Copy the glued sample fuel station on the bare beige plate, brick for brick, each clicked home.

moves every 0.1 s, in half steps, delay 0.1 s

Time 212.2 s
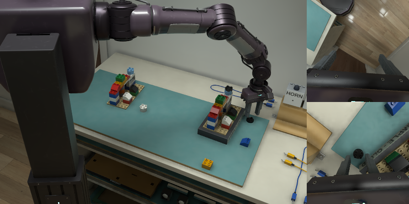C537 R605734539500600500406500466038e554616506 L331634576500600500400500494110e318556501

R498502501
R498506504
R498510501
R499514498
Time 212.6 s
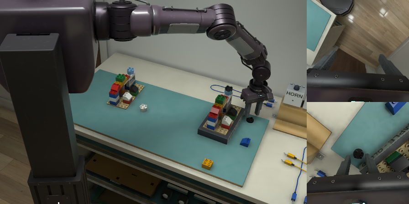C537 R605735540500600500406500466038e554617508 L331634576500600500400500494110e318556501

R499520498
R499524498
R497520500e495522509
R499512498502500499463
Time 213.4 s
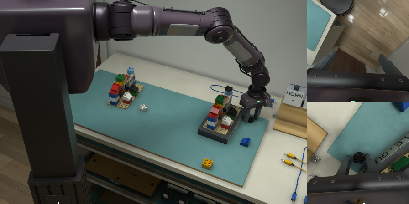C537 R605742540500600500406500466035e553621510 L331634576500600500400500494110e318556501

hold
R499496498
R499480498
R499464498
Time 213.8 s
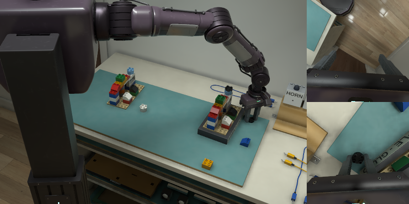C537 R605741540500600500406500466031e553620509 L331634576500600500400500494110e318556501

R497452497
R493446498
R488440502
R478436508
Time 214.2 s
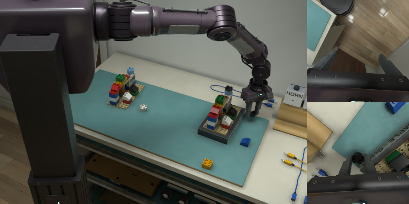C537 R605730540501600500406501466031e555614501 L331634576500600500400500494110e318556501

R465428513498498501500
R451420519498496501500
R435416528498488501500
R420420535501482502500
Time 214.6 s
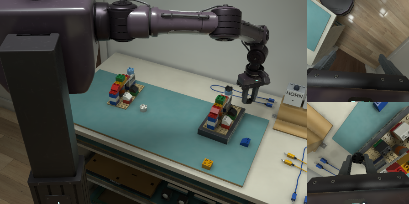C537 R596714544500600500407500464031e555611490 L331634576500600500400500494110e318556501

R405444544501476502500
R391472550498472501500
R385490555498470501500
R384496554500470500500
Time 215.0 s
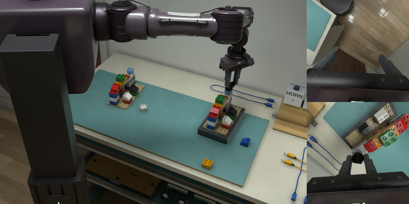C537 R578704553500600500414500449031e555610487 L331634576500600500400500494110e318556501

R385498552500470500500
R384500551501470502500
R386500550501470502500
R387498551500470500500
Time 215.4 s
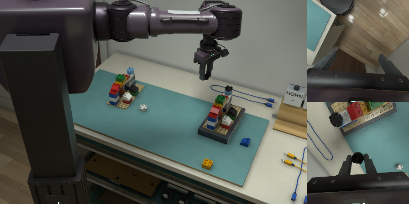C537 R550704566500600500430500428031e555611498 L331634576500600500400500494110e318556501

R385500552498470501500
R385502552498470501500e486506587
R387502551501470502500e477506591
R387500551503470500500e469506592
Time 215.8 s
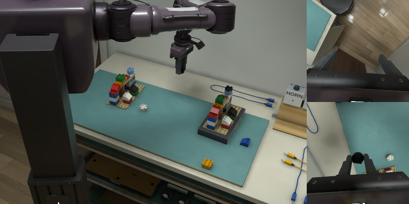C537 R526704578500600499449500414031e552613516 L331634576500600500400500494110e318556501

R387502548500470500500e459508598
R387500551500472500500
R387502551501472502500
R388506550501472502500e432494594
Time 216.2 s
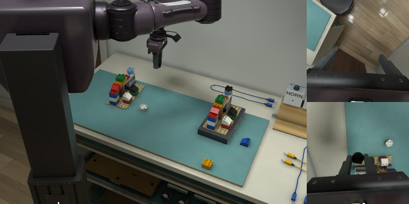C537 R501705590500600500469500405031e542615537 L331634576500600500400500494110e318556501

R400508545500474500500
R416510540502480499500
R436524526
R459532516501498502500
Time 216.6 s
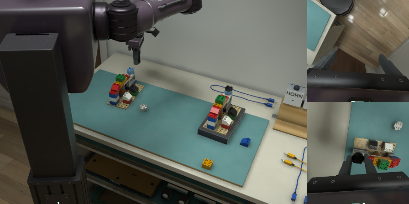C537 R482707599501600500485500401031e531614549 L330634576500600500400500494110e318556501

R482536507
R497532503
R503520497
hold
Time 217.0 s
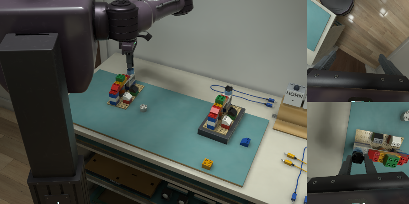C537 R476715602500600500486500401031e525619554 L331634576500600500400500494110e318556501

hold
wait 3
R500498497
hold
R499498498
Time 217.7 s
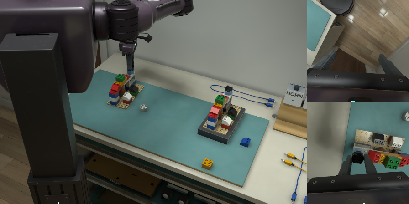C537 R476715602500600500486500401031e525619553 L331634576500600500400500494110e318556501

hold
hold
R502508499500498500500
R502516499
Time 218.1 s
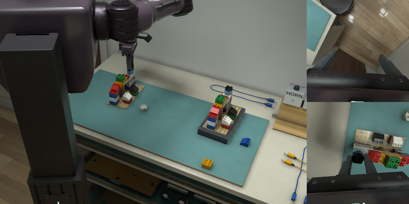C537 R476716602500600500486500401031e525619554 L331634576500600500400500494110e318556501

R500512497
R497502497
R499498496
R503498495
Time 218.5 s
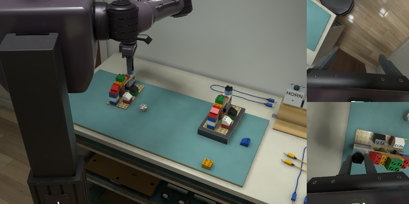C537 R476718602500600500487500401031e525620554 L331634576500600500400500494110e318556501

R502498499
R498498501
R498500501
R500504497
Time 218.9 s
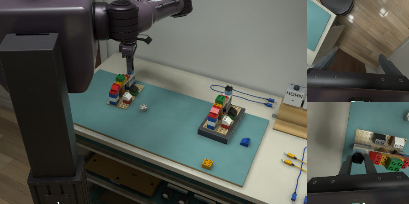C537 R476718602500600500486500401031e525620554 L331634576500600500400500494110e318556501

R502510496
R502518496
hold
hold
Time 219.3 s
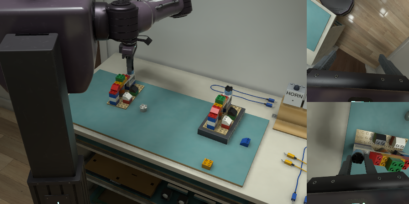C537 R476719602500600500486500401031e524620554 L330634576500600500400500494110e318556501

hold
R502506496500500500510
R502500496500500500512
hold
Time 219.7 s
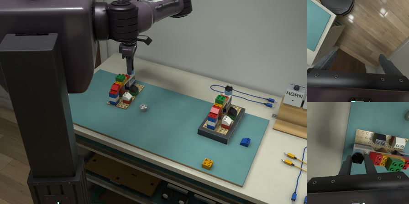C537 R476719602500600500486500401031e525620554 L331634576500600500400500494110e318556501

R500500497
hold
R500494497
R500476497
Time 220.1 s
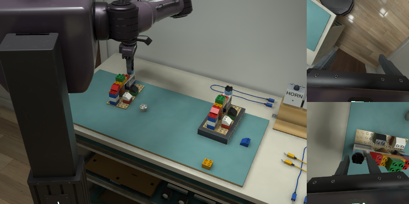C537 R476719602500600500486500401043e525620554 L331634576500600500400500494110e318556501

R502456496500500500540e504478499
R511436486500500500540e515468493
R522428467500500500540e530456480
R540446439500500500539e551460458
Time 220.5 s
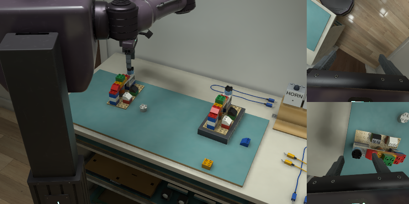C537 R478706599500600500486500401085e530613551 L330634576500600500400500494110e318556501

R558472416e565478437
R568486406e570494422
R568486406e563498413
R565488406
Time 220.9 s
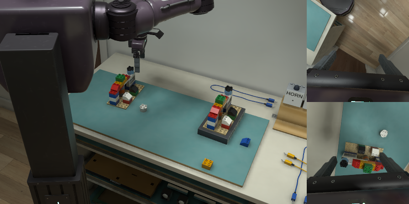C537 R492701580500600501486501401110e544610533 L331634576500600500400500494110e318556501

R562488411
R549490427
R535492448
R518496472
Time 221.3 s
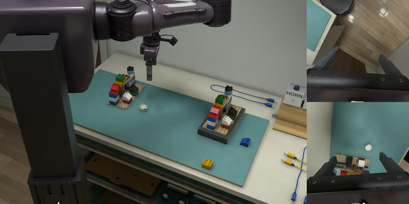C537 R503699564500600501486501401110e553611514 L331634576500600500400500494110e318556501

hold
hold
hold
hold
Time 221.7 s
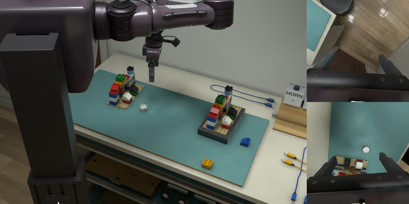C537 R503699563500600500487500401110e553611512 L331634576500600500400500494110e318556501

hold
hold
hold
hold
hold
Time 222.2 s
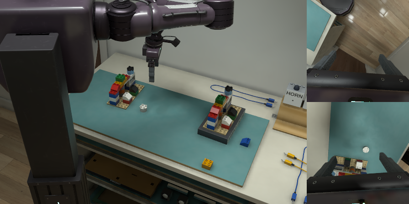C537 R503699563500600500486500401110e553611512 L331634576500600500400500494110e318556501

hold
hold
hold
hold
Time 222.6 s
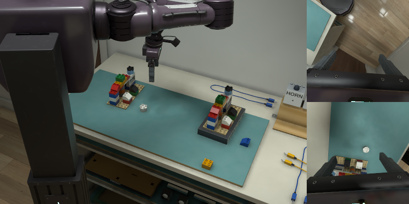C537 R503699563500600500487500401110e553611512 L331634576500600500400500494110e318556501

hold
hold
hold
hold
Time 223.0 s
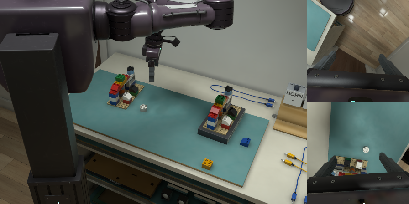C537 R503699563500600500486500401110e553611512 L331634576500600500400500494110e318556501

done
